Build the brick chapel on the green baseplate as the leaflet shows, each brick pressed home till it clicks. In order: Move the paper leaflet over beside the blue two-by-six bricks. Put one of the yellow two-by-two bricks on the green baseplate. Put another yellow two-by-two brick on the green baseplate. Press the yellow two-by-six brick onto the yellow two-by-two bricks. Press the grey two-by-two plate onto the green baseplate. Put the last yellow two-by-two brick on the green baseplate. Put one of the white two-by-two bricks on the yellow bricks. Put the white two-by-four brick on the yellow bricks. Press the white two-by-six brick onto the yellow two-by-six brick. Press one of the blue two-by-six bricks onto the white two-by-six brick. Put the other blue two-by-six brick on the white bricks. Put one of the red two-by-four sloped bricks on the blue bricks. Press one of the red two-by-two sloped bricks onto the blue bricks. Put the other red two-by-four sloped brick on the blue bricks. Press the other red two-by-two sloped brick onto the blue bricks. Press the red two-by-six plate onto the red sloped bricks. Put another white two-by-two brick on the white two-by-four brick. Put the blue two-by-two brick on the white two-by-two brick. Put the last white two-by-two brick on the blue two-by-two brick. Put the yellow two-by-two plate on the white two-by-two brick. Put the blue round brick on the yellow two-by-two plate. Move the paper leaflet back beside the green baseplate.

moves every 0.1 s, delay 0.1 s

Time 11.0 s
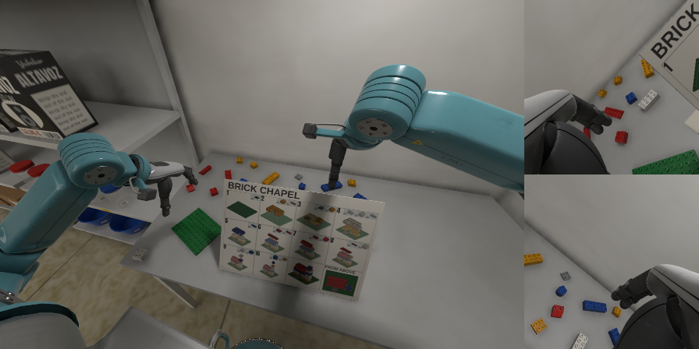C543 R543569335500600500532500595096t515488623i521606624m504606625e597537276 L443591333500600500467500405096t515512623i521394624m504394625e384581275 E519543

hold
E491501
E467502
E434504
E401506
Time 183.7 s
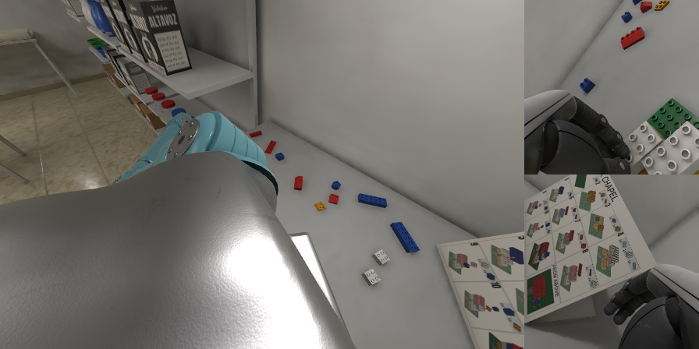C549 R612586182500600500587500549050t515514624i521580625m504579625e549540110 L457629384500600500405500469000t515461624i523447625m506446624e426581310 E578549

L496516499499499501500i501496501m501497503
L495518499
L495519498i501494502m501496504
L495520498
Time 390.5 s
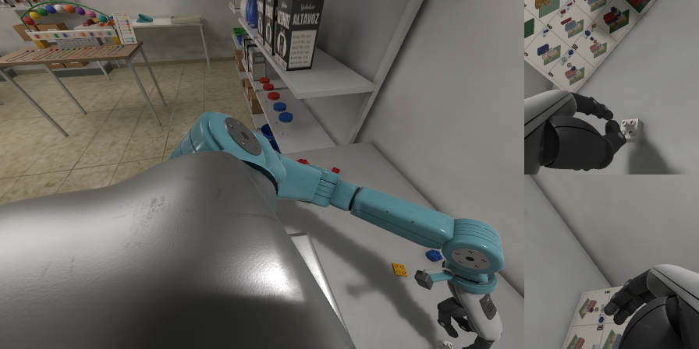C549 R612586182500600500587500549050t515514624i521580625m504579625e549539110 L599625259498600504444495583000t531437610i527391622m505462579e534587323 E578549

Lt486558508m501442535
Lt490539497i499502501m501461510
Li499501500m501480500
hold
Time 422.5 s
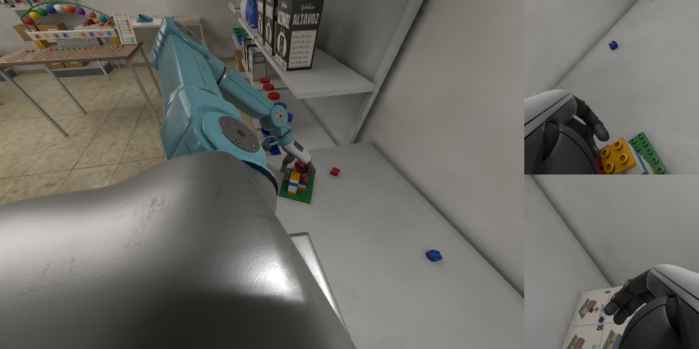C549 R612586182500600500587500549050t515514624i521580625m504579625e549539110 L530619358495599486403499525025t517481607i516425608m506456574e456526361 E578549

L500494500
L501488499
L509484493
L519483485501500500500
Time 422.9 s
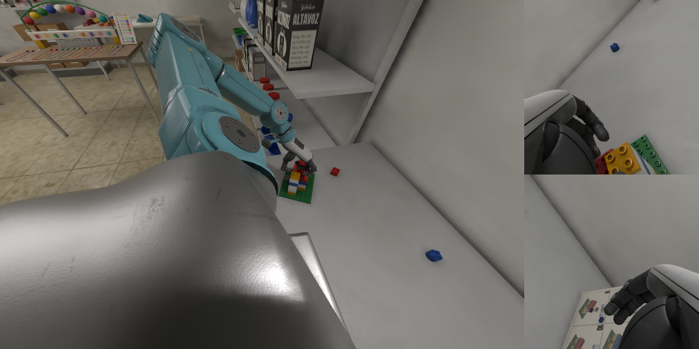C549 R612586182500600500587500549050t515514624i521580625m504579625e549539110 L530616357495599486403499525025t517481606i516425608m506456574e455525361 E578549

L530485476502499500500
L539489470
L543492466501499499500
L544493465502498499500
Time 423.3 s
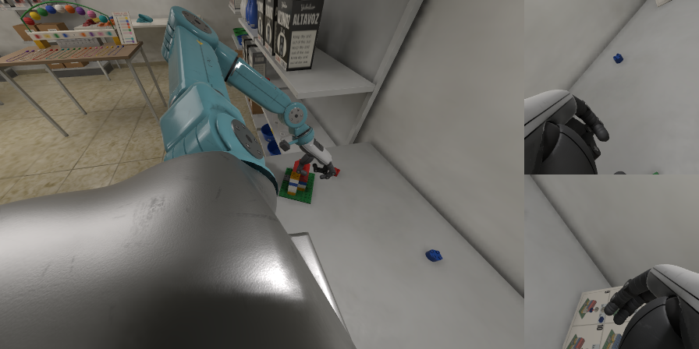C549 R612586182500600500587500549050t515514624i521580625m504579625e549539110 L544610347495599488403498524025t517481606i516425608m506456574e462522363 E578549

L544493465502498499500
L545494467502498498500
L545495468503498498500
L545495468503498498500
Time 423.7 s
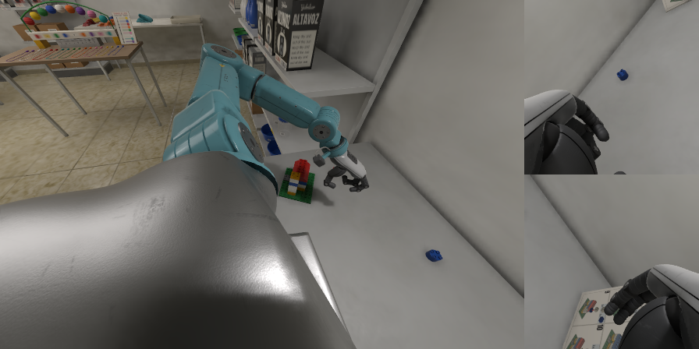C549 R612586182500600500587500549050t515514624i521580625m504579625e549539110 L563607332497599490402499522025t517481606i516425608m506456574e474536367 E578549

L546497468502498499500
L547501468502498499500
L547505469503499499500
L547509471503499499500
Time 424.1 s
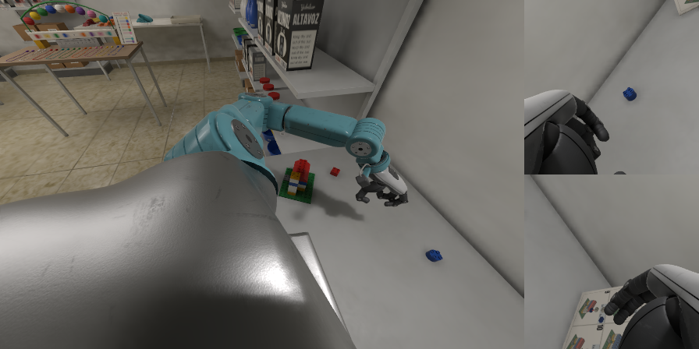C549 R612586182500600500587500549050t515514624i521580625m504579625e549539110 L582607319498600493402499519025t517481606i516425608m506456574e494560364 E578549

L547512473502499499500
L547515475502499499500
L548518478
L548521479502499498500
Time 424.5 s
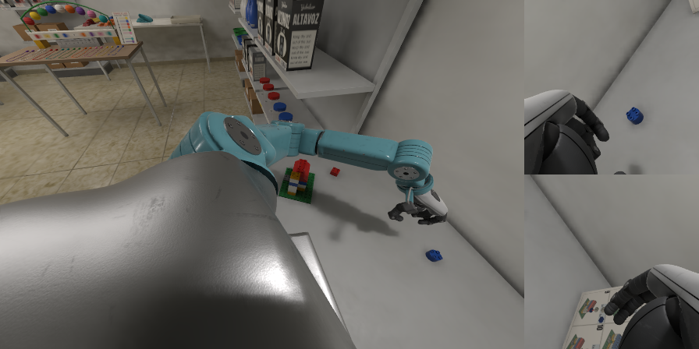C549 R612586182500600500587500549050t515514624i521580625m504579625e549539110 L603612308498600496402499518025t517481606i516425608m506456574e515573353 E578549

L547523480502499498500
L546523481502500499500
L541521484502500499500
L535518487502499498500
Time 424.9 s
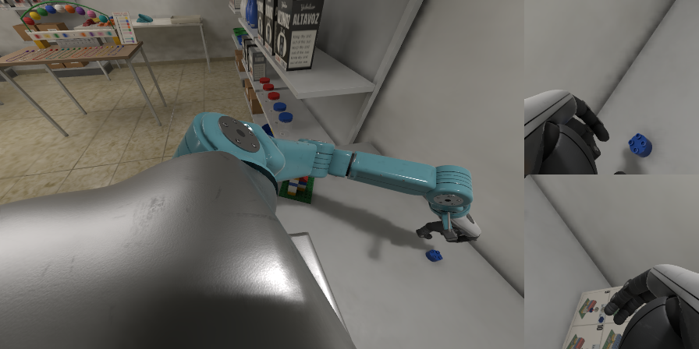C549 R612586182500600500587500549050t515514624i521580625m504579625e549539110 L622621300499600498401499517025t517481606i516425608m506456574e532577337 E578549

L525514491
L516510495
L507506499
L502503500
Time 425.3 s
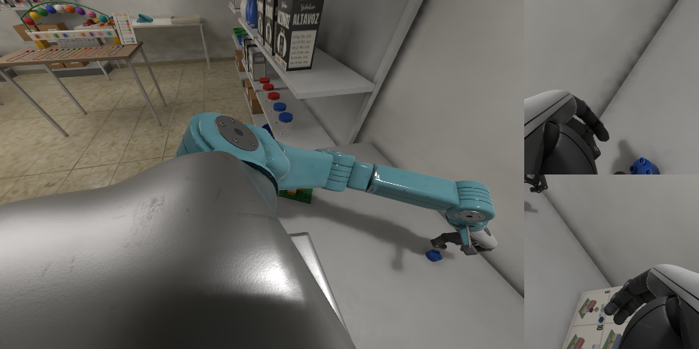C549 R612586182500600500587500549050t515514624i521580625m504579625e549539110 L632626296500600500401500516025t517481606i516425608m506456574e541577326 E578549

hold
hold
hold
Lt501501504i500497506m500500504
Lt502508512i501487514m499495522
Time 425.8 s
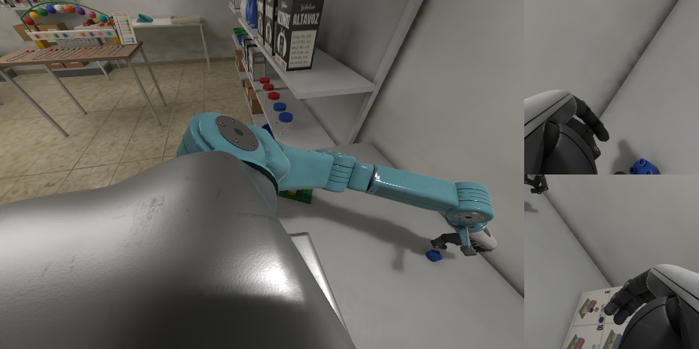C549 R612586182500600500587500549050t515514624i521580625m504579625e549539110 L632627296501600500401501516025t517481607i516425609m506457575e541577326 E578549

Lt501519517i505476516m498473543
Lt498527513i506475510m499448545
Lt499522505i506484502m501445527
Lt498513500i504494500m503463508
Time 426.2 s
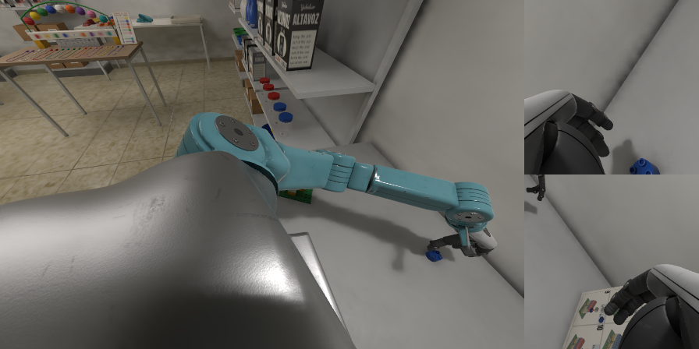C549 R612586182500600500587500549050t515514624i521580625m504579625e549539110 L632627296501600500401501516079t517504624i521398625m504421623e540577326 E578549

Li502498500m502482500
hold
Lt499501500
Lt499494501i500502501m500502500
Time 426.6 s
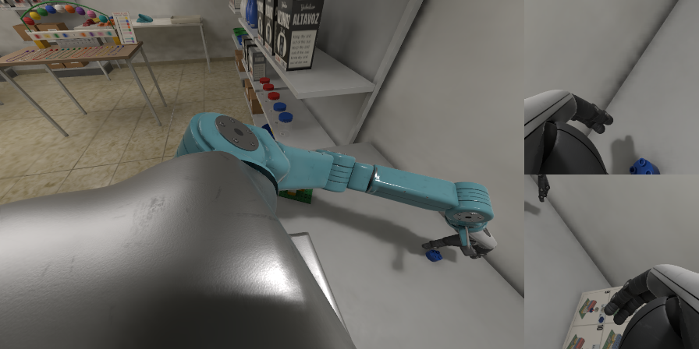C549 R612586182500600500587500549050t515514624i521580625m504579625e549539110 L632627296501600500401501516096t516512623i524395625m507394626e540577326 E578549

Lt500488502i500507501m500508500
Lt500487501i500512500m500512499
Lt500489501i500512500m500511500
Lt500494500i500510500m500511500
